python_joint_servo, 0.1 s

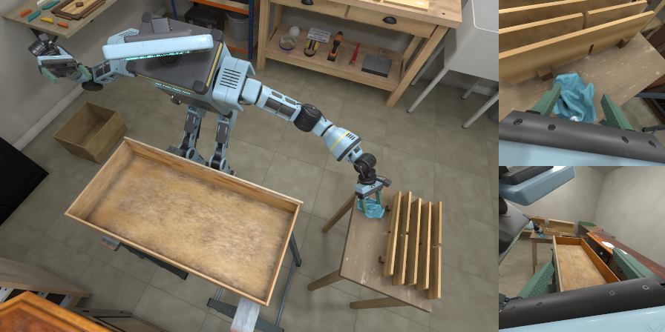R joints 45 54 38 130 -50 72 -43, 353 -291 437, 36 93 -7, 85 -29 43, 110. L joints -2 66 50 42 -100 44 -21, 232 956 48, 45 51 -73, 75 -66 1, 75. Torso joints 357. Base. Camera 830 587 1093, -48 -17 -86, -36 93 2
right.servo_j([0.782, 0.944, 0.665, 2.264, -0.874, 1.261, -0.752])
right.gripper.move(0.110)
left.servo_j([-0.032, 1.149, 0.881, 0.728, -1.751, 0.767, -0.368])
left.gripper.move(0.075)
torso.move(0.357)
base.move(0.000, 0.000, 0.000)

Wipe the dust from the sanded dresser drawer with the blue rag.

left.servo_j([0.044, 1.149, 0.807, 0.666, -1.726, 0.742, -0.420])
